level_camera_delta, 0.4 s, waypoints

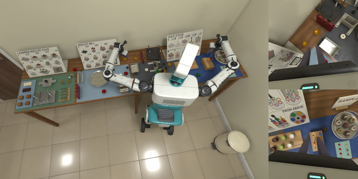R 797 1203 1042, 4 97 24, 99 0 -17, 32. L -113 1211 1015, 21 93 31, 83 0 -56, 26. Base. Camera 2175, -1 89 45, 100 2 0

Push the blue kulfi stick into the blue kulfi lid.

R547517516502511499500 L500500500 B500500500
